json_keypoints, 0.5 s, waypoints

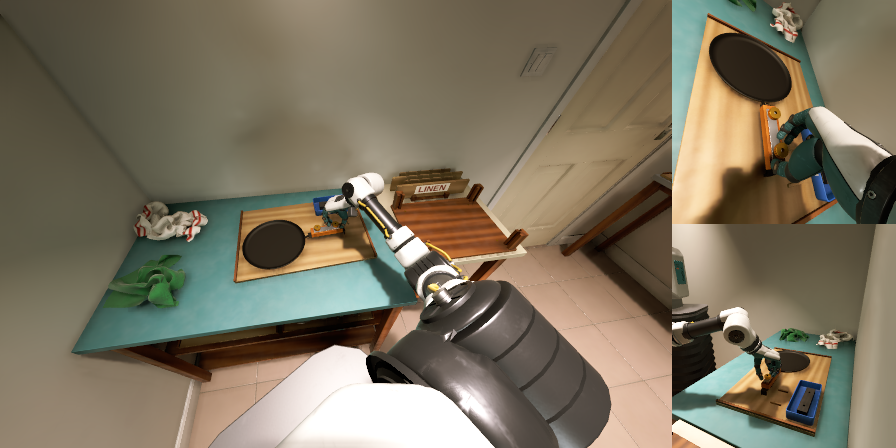R 504 -407 875, 0 -1 -100, 86 52 -1, 31, tips 15 23 125, 24 70 125, 6 70 125, -10 40 66, -21 39 60. Base. Head -38 47. Camera 60 -55 1493, 53 -42 -74, -62 -79 1
{"arm": {"points": [503.9, -405.3, 995.5, 481.6, -419.9, 875.7, 525.7, -393.3, 875.3], "thumb": [14.6, 23.4, 124.6], "index": [24.2, 69.7, 125.0], "middle": [5.9, 70.0, 125.4], "ring": [-9.7, 40.1, 65.9], "little": [-21.0, 39.4, 59.6]}, "base": [0.0, 0.0, 0.000], "head": [-0.667, 0.817]}

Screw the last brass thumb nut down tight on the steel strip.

{"arm": {"points": [505.8, -406.4, 994.7, 501.1, -428.6, 874.7, 511.0, -384.2, 874.8], "thumb": [14.7, 25.8, 124.5], "index": [23.2, 69.7, 125.0], "middle": [5.9, 68.8, 125.2], "ring": [-9.7, 40.9, 66.0], "little": [-21.0, 38.4, 59.6]}, "head": [-0.665, 0.816]}
